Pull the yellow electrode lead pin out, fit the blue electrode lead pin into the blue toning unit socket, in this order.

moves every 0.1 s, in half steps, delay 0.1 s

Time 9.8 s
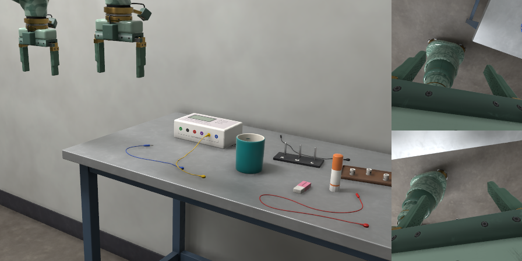C516 R454553548499600500587501452110e446464484 L385564614501600500588499452110e318492636

hold
B501499499
B503495495
R500500500 B506491490
L503500499 B510486486
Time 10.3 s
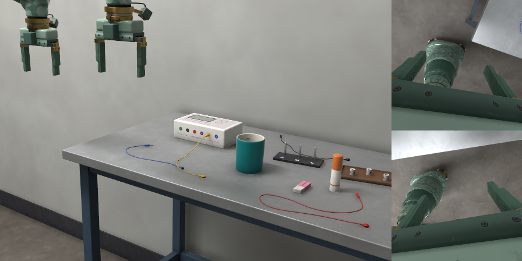C516 R455553546499600500587500451110e447464484 L387564614501600500587499451110e320492636

B513481481
B516477477
B518473472
B520469468
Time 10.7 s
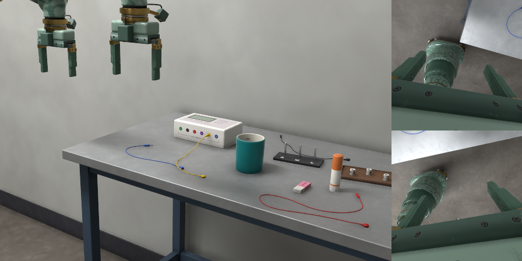C516 R468553538499600500583501445110e456464476 L405564610501600500584499445110e340492637

B523465465
B525462462
B526460460
B527458458
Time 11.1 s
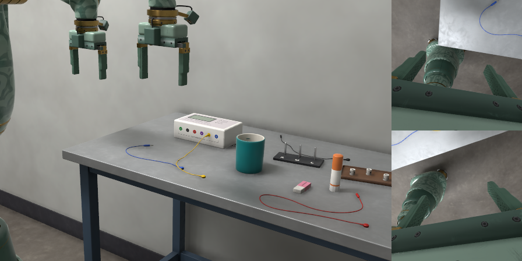C516 R484553526499600500578501437110e464464466 L428564603501600500578499438110e361492636

B529456456
B529455454
B529455454
B529455455
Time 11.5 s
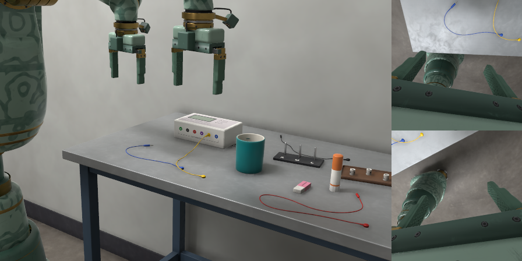C516 R504553506499600500569501428110e476464450 L458565590501600500570499428110e396492631

B529455455
B528456456
B528458458
B526461460
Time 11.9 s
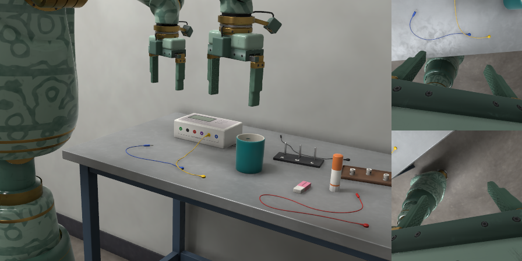C516 R521553483499600500559501419110e486464432 L486564573501600500560499420110e430492622

B524463463
B522466466
B520470470
B517474474
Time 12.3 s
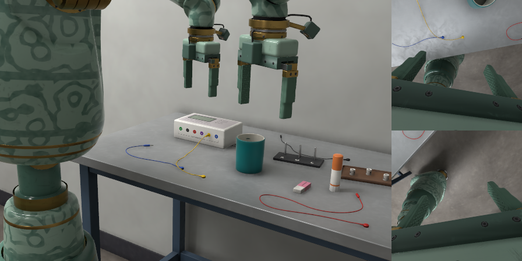C516 R533553464499600500550501414110e493464415 L508564556500600500551499414110e458492610

B515478478
B512483482
B509488487
B505493492
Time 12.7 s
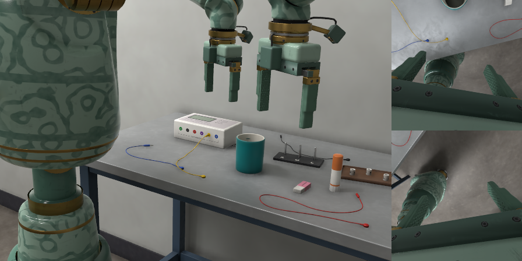C516 R539553451499600501545501411110e497464404 L520564545500600500545500411110e476492601

hold
hold
L497498501
hold
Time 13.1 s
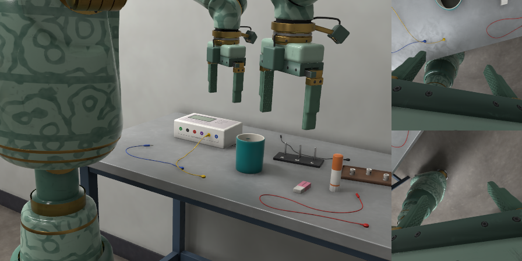C516 R539553450499600500544501410110e497464403 L520564545501600500545499411110e478492600

hold
hold
hold
L496508522500496500493
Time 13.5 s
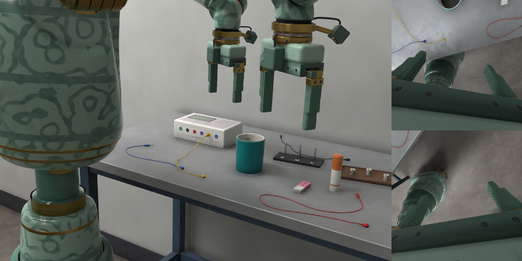C516 R539553450499600500544501410110e497464403 L521564545501600500545499411110e478492600

L494520548500490500482
L493532572500486500500
L491538587500482500489
L490540593500480500500
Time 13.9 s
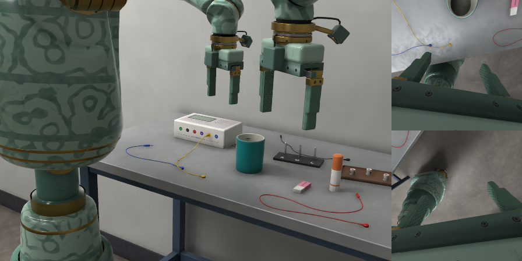C516 R539553451499600500544501410110e497464403 L519570558501600500553499415081e473495610

L490538593500482500489
L490540593502482501500
L490540593502480501489
L490540593500480500500
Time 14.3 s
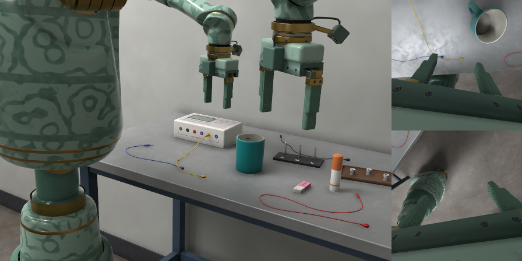C516 R539553450499600500544501410110e497464403 L518578575500600500563500422059e467498619

L490540593500482500489
L490540593500482500500
L491540591500482500489
L491540591500480500500
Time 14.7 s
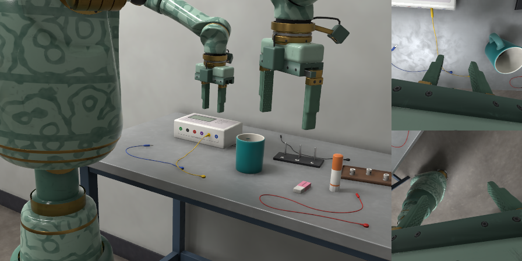C516 R539553451499600500544501410110e497464403 L516586595500600499573499432037e459502627

L492538589502482501493
L491532578502484501500
L493524559500488500500
L497514534
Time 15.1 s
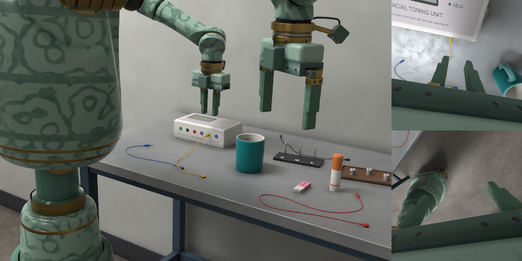C516 R539553451499600500544501410110e497464403 L514595614500600499581500442030e452508633

hold
hold
hold
hold
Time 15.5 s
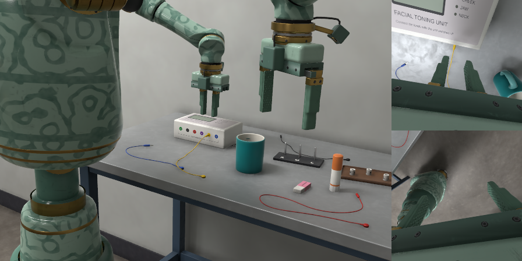C516 R539553450499600500544501410110e497464403 L514595615500600500582500442030e452508633

hold
L499498497
hold
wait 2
L496514504500498500495
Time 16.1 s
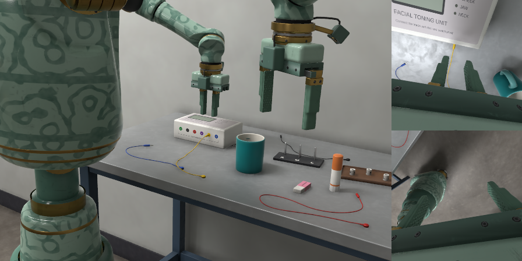C516 R539553450499600500544501410110e497464403 L514595615500600500582500442030e452508633

L492534507500498500492
L492552507501498498500
L495560506501498498500
L497560505
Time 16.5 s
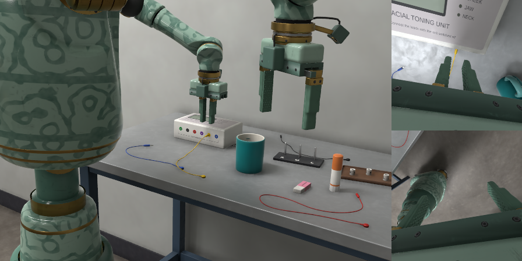C516 R539553451499600500544501410110e497464403 L513603616500600500582500443022e452512632

L500552504500500500496
L501536503
L499522502
hold
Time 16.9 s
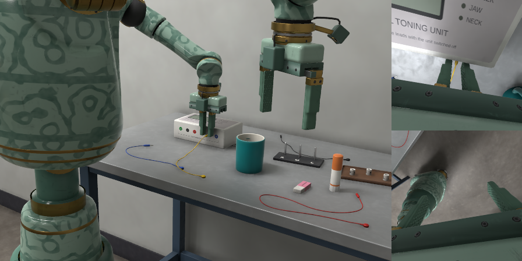C516 R539553451499600500544501410110e497464403 L513613617500600500583500444018e453519629

hold
hold
L500500500500500500494
hold
hold
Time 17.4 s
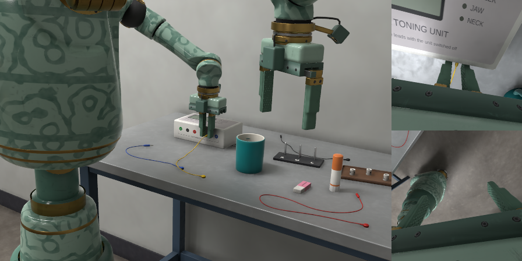C516 R539553450499600500544501410110e497464403 L513614617500600500583500444012e453520629

hold
L500498500500500500488
hold
hold
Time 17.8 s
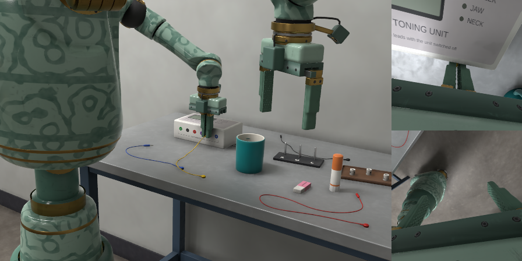C516 R539553450499600500544501410110e497464403 L513614617500600500583500444005e453520629

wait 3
L496498494
L493498488
L486498480
L478500472500500500500
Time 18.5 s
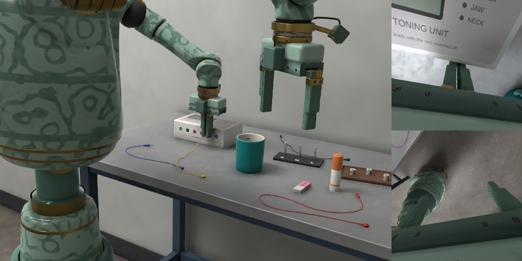C516 R539553451499600500544501410110e497464403 L513614617500600500583500444005e453519629

L465508472
L455518478
L453530490
L463534502
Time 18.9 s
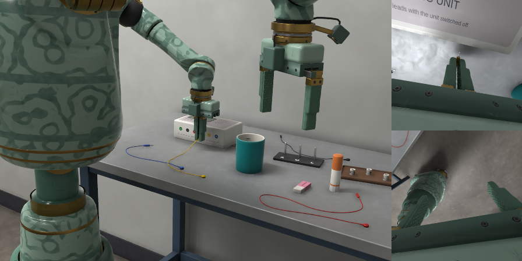C516 R539553450499600500544501410110e497464403 L506615611500600501583500444005e450519631

L479528503
L491520500
hold
hold
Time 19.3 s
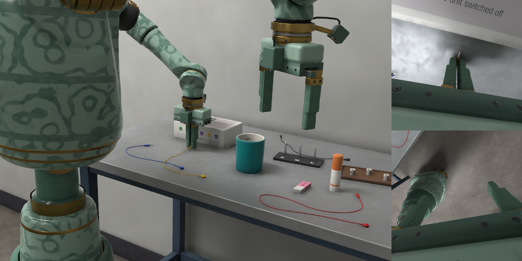C516 R539553450499600500544501410110e497464403 L501621611500600500583500444005e448522632

hold
L499500502
L500500500500500500517
L500500500
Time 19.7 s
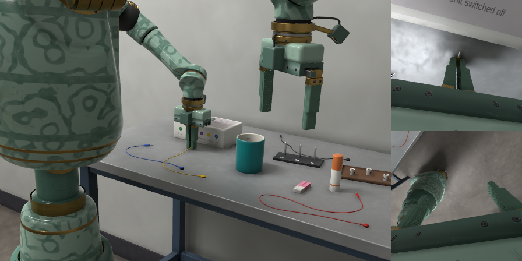C516 R539553450499600500544501410110e497464403 L501622611500600500583500444005e448523632

hold
hold
L498496499
L496478500500506500500
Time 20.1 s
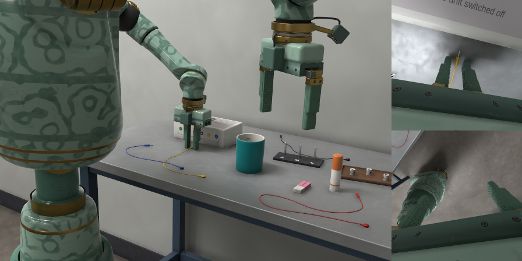C516 R539553450499600500544501410110e497464403 L501622611500600500583500444022e448523632

L490458502500512500500
L469446505500526500500
L445448507500540500504
L420466509499554502500e439466542
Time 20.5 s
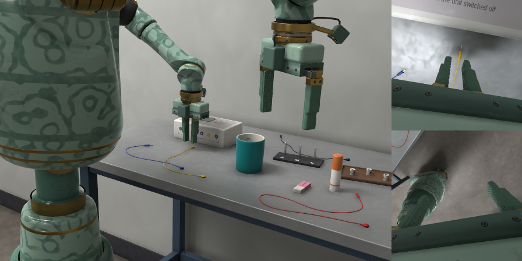C516 R539553450499600500544501410110e497464403 L499615612500600500577500436022e445517636

L401484511499562502507e430476539
L392496511499564502500e427476535
L396496511499564502508
L409496509499556502500
